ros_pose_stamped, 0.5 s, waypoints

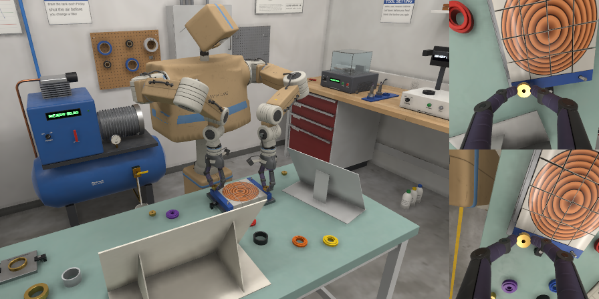R 226 -110 63, 0 0 -100, 98 18 0, 20, tips 0 -19 146, 0 17 146. L 360 49 63, 0 0 -100, -96 27 0, 20, tips 0 18 145, 0 -18 146. Base. Camera 1143 -739 728, -73 54 -41, 60 80 -1
right_pose: {position: {x: 0.2263, y: -0.1097, z: 0.0630}, orientation: {x: -0.642, y: -0.767, z: 0.001, w: 0.000}}
right_gripper: {position: 0.0202}
right_thumb: {thumb_x: 0.0000, thumb_y: -0.0194, thumb_z: 0.1460}
right_index: {index_x: 0.0000, index_y: 0.0174, index_z: 0.1463}
left_pose: {position: {x: 0.3595, y: 0.0493, z: 0.0625}, orientation: {x: 0.605, y: -0.797, z: 0.000, w: 0.002}}
left_gripper: {position: 0.0199}
left_thumb: {thumb_x: 0.0000, thumb_y: 0.0182, thumb_z: 0.1452}
left_index: {index_x: 0.0000, index_y: -0.0182, index_z: 0.1461}
base: {forward: 0.0000, left: 0.0000, turn_left: 0.000}

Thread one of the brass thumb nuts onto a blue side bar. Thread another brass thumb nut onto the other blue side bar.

right_pose: {position: {x: 0.2269, y: -0.1103, z: 0.0607}, orientation: {x: -0.832, y: -0.555, z: 0.002, w: 0.001}}
right_gripper: {position: 0.0052}
right_thumb: {thumb_x: 0.0000, thumb_y: -0.0079, thumb_z: 0.1421}
right_index: {index_x: 0.0000, index_y: 0.0015, index_z: 0.1406}
left_pose: {position: {x: 0.3595, y: 0.0495, z: 0.0600}, orientation: {x: 0.355, y: -0.935, z: -0.001, w: 0.003}}
left_gripper: {position: 0.0052}
left_thumb: {thumb_x: 0.0000, thumb_y: 0.0094, thumb_z: 0.1420}
left_index: {index_x: 0.0000, index_y: -0.0029, index_z: 0.1407}
base: {forward: 0.0000, left: -0.0001, turn_left: 0.000}
